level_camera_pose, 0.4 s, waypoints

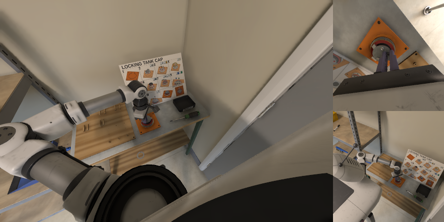R -125 527 377, 0 100 0, -17 0 -99, 8. Base. Camera 1389, 0 76 65, 100 0 0
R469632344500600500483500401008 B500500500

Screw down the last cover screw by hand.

R469632344500600500414500448000
